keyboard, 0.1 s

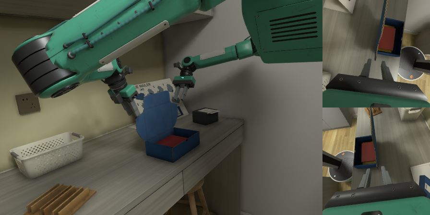R 76 205 1118, -37 77 -52, -82 0 58, 31. L -130 203 855, 27 90 33, 78 -1 -62, 30. Base. Camera 412, -2 22 98, 100 8 0

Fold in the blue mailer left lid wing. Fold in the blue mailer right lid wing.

R> a4 f9 s6 L> d4 f10 w5
